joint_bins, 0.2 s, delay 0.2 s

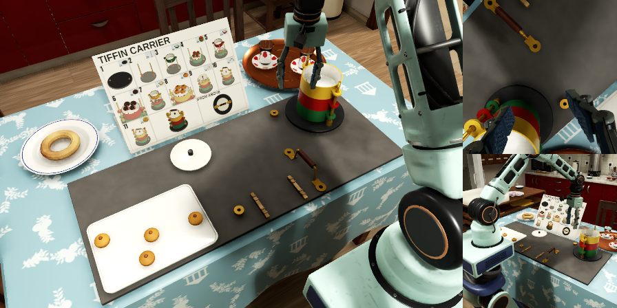R joints 8 41 -13 84 10 58 7, 569 -152 210, -3 2 -100, 49 87 0, 74. Torso joints 392. Base. Camera -45 368 829, 58 -29 -76, -47 -88 -2

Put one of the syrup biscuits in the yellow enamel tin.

109 122 130 142 127 123 147 91 128 128 128 128
